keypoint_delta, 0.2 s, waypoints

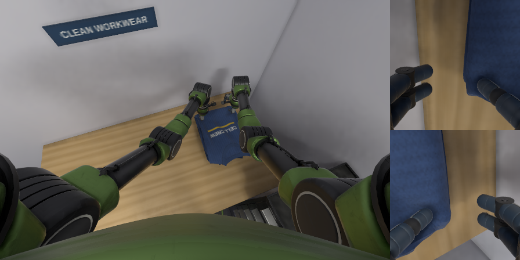R 218 814 617, -13 88 45, -24 -47 85, 50, tips 0 -34 146, 12 33 147, -12 33 147. L 25 812 563, -13 89 45, 24 46 -85, 50, tips 0 34 146, 12 -33 146, -12 -33 147. Base. Head 0 62. Camera 922, 0 89 47, 100 0 0

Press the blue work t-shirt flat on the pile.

R500512501500502494498499502t500500500i500501500m500500500 L499512500503503495500500503t500500500i500500500m500500500 B500500500 E500500
